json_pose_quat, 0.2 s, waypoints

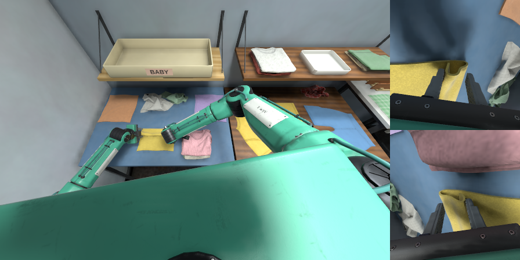R 559 56 43, 53 0 -85, -83 18 -53, 40. L 598 267 44, 51 -19 -84, 83 -12 54, 40. Base. Camera 122 -11 806, 49 -9 -87, -18 -98 0
{"right": {"position": [0.559, 0.056, 0.043], "rotation": [0.212, -0.615, 0.738, -0.180], "gripper": 0.040}, "left": {"position": [0.598, 0.267, 0.044], "rotation": [0.249, 0.736, 0.613, 0.142], "gripper": 0.040}, "base": [0.000, 0.000, 0.000]}

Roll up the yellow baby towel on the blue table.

{"right": {"position": [0.558, 0.057, 0.043], "rotation": [0.212, -0.616, 0.737, -0.179]}, "left": {"position": [0.597, 0.266, 0.044], "rotation": [0.247, 0.737, 0.614, 0.140]}}
